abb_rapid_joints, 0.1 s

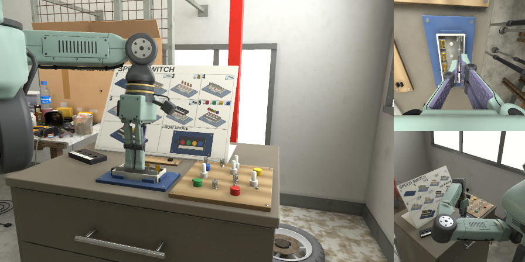R joints -73 104 81 125 66 94 26, 567 47 38, -16 -2 -99, -97 -17 16, 3. Torso joints 577. Base. Camera 81 -338 246, 88 42 -22, 44 -90 1
MoveAbsJ [-72.5,103.5,80.7,124.9,65.5,94.0,26.2], vmax, fine, tool0;
g_MoveTo 3.2;
Set_torso [577.4];
Set_base [0.0,0.0,0.0];

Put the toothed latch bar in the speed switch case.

MoveAbsJ [-74.9,103.7,79.4,129.3,69.2,91.1,24.4], vmax, fine, tool0;
g_MoveTo 0.0;
